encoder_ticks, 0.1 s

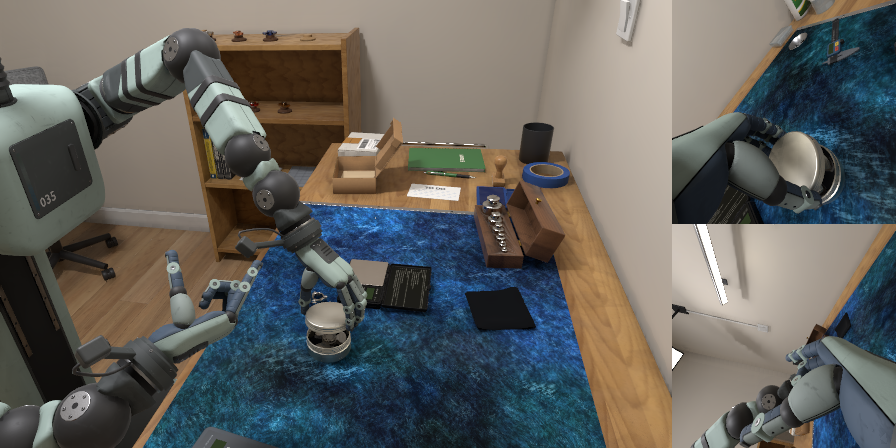R joints 58 70 97 100 -33 -37 31, 509 -203 241, -12 81 58, 91 32 -26, 60, tips 13 -10 103, 13 88 104, 5 36 62, -9 34 55. L joints 119 -10 36 74 22 -6 -5, 604 -69 66, -3 -12 -99, -97 26 0, 68, tips 12 1 105, 17 -79 106, 4 -80 105, -11 -75 102. Torso joints 611. Camera 771 -644 562, -22 84 -49, 97 22 -5
2708,2844,3153,3182,1670,1622,2399,60,13,-10,103,13,88,104,5,36,62,-9,34,55,3397,1932,2455,2895,2299,1985,1988,68,12,1,105,17,-79,106,4,-80,105,-11,-75,102,611

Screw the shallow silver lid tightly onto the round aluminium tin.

2708,2844,3153,3182,1670,1622,2399,60,13,-10,103,13,89,104,5,36,62,-9,34,55,3377,1940,2450,2901,2283,2011,1986,53,12,-11,106,17,-72,106,3,-77,105,-11,-74,102,611
